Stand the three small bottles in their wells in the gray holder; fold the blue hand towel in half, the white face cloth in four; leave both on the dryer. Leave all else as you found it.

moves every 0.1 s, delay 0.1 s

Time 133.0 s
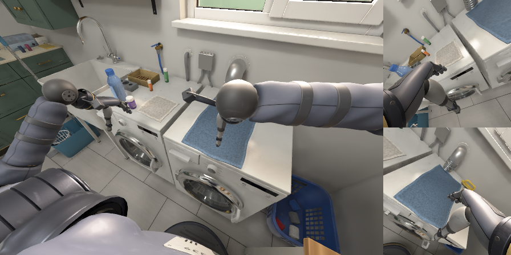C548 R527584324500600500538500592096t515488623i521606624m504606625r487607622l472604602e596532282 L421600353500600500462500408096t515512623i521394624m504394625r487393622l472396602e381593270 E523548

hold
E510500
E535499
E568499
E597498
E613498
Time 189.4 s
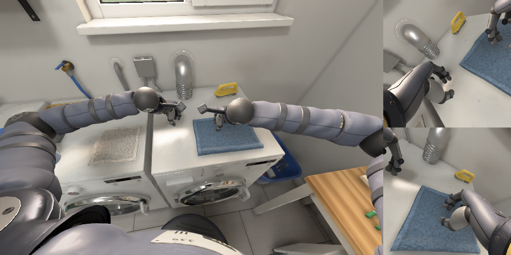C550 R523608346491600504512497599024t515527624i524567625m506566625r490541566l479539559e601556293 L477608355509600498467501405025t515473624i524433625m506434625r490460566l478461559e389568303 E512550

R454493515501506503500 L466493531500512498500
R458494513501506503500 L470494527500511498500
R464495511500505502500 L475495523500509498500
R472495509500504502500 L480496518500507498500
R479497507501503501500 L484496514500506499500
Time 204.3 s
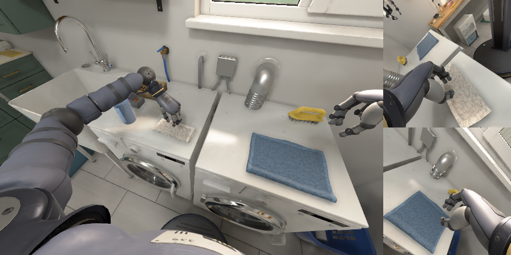C550 R600565306500600499519501598024t515527625i524566625m506566625r490540566l478539560e639546221 L476616356502600499417503555024t515473624i523434625m506434625r490460566l479461559e406573314 E512550

hold
hold
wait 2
L499500500
hold
hold
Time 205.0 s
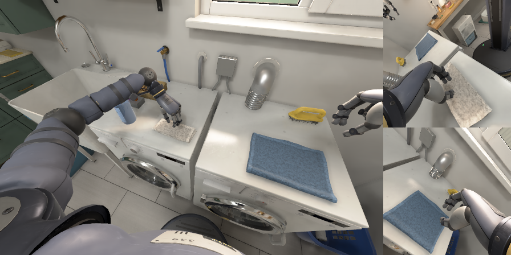C550 R600565306500600500519500598024t515527625i524566625m506566625r490540566l478539560e639546221 L476617356502600498417503556024t515473624i523434625m506434625r490460566l479461559e406573314 E512550

hold
L501508502t500509500i500491500m500491500
L502516503501500501500t500517500i500483500m500483500
L502521502t500517500i500484500m500483500
L502521502i500490500m500490500e503505500
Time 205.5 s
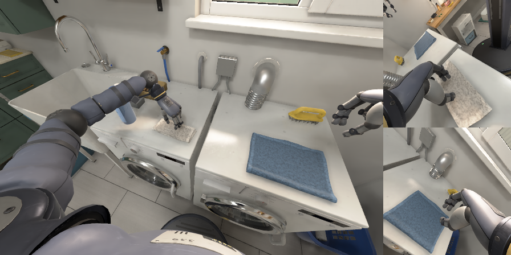C550 R600565306500600500519500598024t515527625i524566625m506566625r490540566l478539560e639546221 L476622356501600499417502556052t515486624i524419626m506419626r490460566l479461559e407575314 E512550

L501518501t500504500
L500513500
L500507500
L500503500
hold
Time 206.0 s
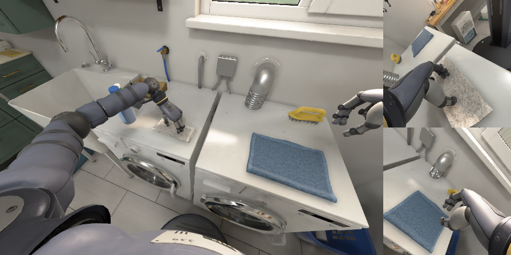C550 R600565307500600500519500598024t515527625i524566625m506566625r490540566l478539560e639546222 L477628357502600499417502556060t515491624i523416626m506416625r490460566l479461559e408577315 E512550

hold
Lt500495500i500503500m500504500
Lt500494500i500504500m500505500
Li500505500
Lt500495500i500505500m500505500
L499503500t500496500i500505500m500505500
Lt500496500i500505500m500505500
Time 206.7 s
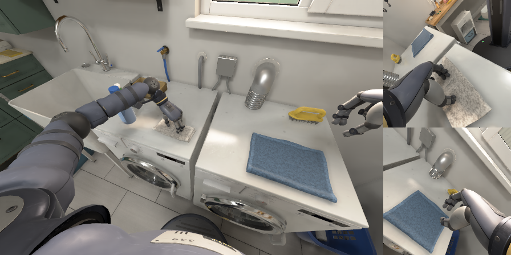C550 R600565307500600500519500598024t515527625i524566625m506566625r490540566l478539560e639546221 L477628357502600499417502556051t515487624i523421626m506421625r490460566l479461559e408577314 E512550

Lt500496500i500505500m500505500
L500504500t501496500i500505500m500505500
Lt501495500i500506500m500505500
L499503500i500506500m500505500
Lt500495500i500506500m500505500
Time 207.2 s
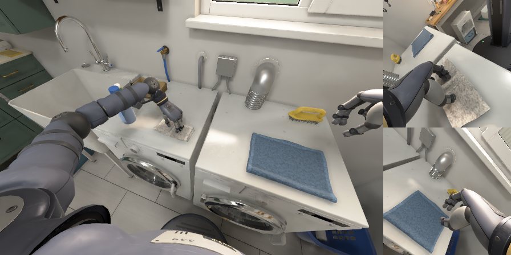C550 R600565307500600500519500598024t515527625i524566625m506566625r490540566l478539560e639546222 L477628357502600499417502556040t515483624i523428626m506428625r490460566l479461559e408577315 E512550

Lt500495500i500506500m500505500
Lt500495500i500506500m500505500
Lt500495500i500506500m500505500
Lt501495500i500506500m500505500
L499504500t501494500i500507500m500505500
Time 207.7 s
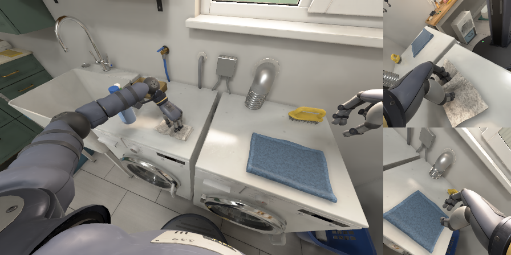C550 R600565307500600500519500598024t515527625i524566625m506566625r490540566l478539560e639546222 L477628357502600499417502556028t514478625i524436626m506436625r490460566l479461559e408577314 E512550

Lt500494500i500507500m500505500
Lt500494499i500507499m500505500
Lt500493499i500507499m500505500
Lt500493500i500507500m500505500
L499503500m500505500
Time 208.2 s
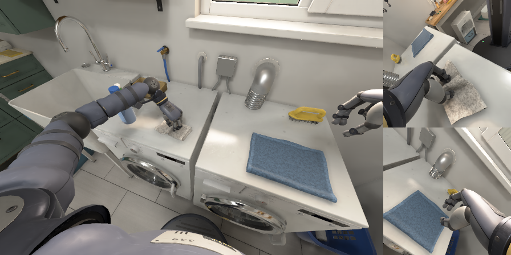C550 R600565307500600500519500598024t515527625i524566625m506566625r490540566l478539560e639546222 L477628357502600499417502556015t515473624i524445626m506442625r490460566l479461559e408577314 E512550

Lt500499500i500507499m500505500
L499504500m500506499
Li499503499m500506499
Lm500506500
Lm500506500
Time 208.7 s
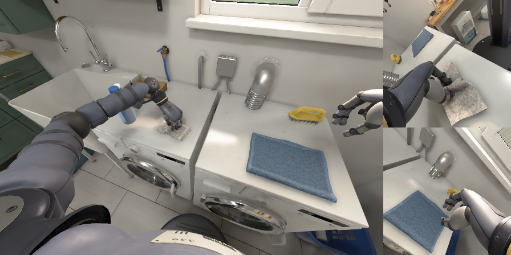C550 R600565307500600500519500598024t515527625i524566625m506566625r490540566l478539560e639546222 L477628357502600499417502556011t515475625i524451625m507448626r490460566l479461559e408577315 E512550

Lt501487497i499505498m499504497
Lt503472492i497512495m498509494r500499498l500500498
Lt504460485i494517492m498514490r500500497
Lt505458482i493517491m498516490l501500497
Li492515492m499516490r500500497
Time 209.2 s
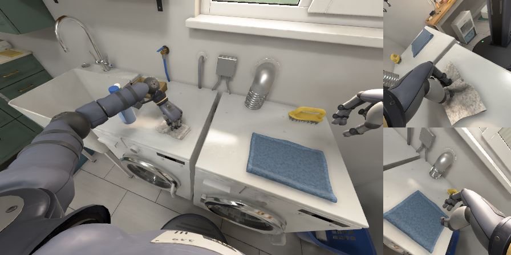C550 R600565307500600500519500598024t515527625i524566625m506566625r490540566l478539560e639546222 L477628357502600499417502556006t515473625i525454624m505451625r490460564l479461558e408577314 E512550

Lt505459482i493516492m498517490r500500497l501499498
Ll500500498
Lt505459482r500500497l500500498
Li493518491m497518490l500500498
L500499501r500499497l500499498
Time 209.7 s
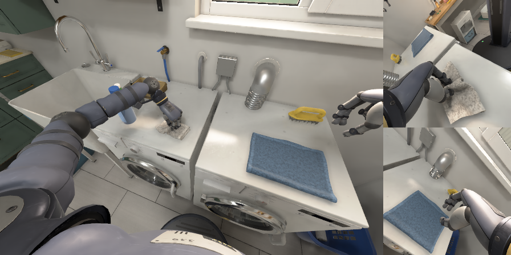C550 R600565307500600500519500598024t515527625i524566625m506566625r490540566l478539560e639546222 L477628357501600500417501556005t515471625i524452625m507451625r490460559l479460554e408577314 E512550

L500490500499499500500t505458481m497518489l500499498
L500480499500497499500r500499498l500499498
L499468499500496499500r500499498
L500460499500496500500l500499499
R500500499 L505457498500496500500m497518488r499499499
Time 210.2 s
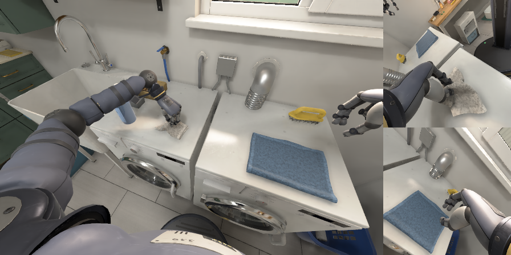C550 R600564306500600500519500598024t515527625i524566625m506566625r490540566l478539560e640546221 L477615357502600499414502551005t514471625i524452625m507451626r490459556l478459551e405572314 E512550

L511460495499496500500r499498499e499483504
L522471488499495500500
L533483482500495500500
L540493479500496500500
L543499478500496500500
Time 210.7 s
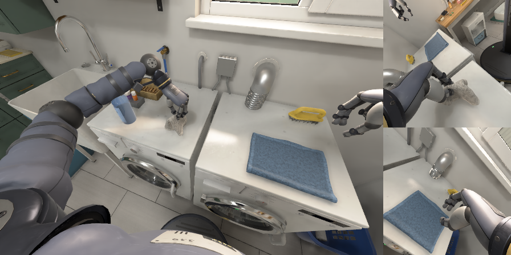C550 R600565306500600500519500598024t515527625i524566625m506566625r490540566l478539560e640546221 L490601350502600499410502544005t514471625i524452625m507451626r490457556l478458551e408568317 E512550

L543502478500496500500
L543503478500496499500e519502508
L542503478500496499500
L539502479500496500500
L530501483500497500500
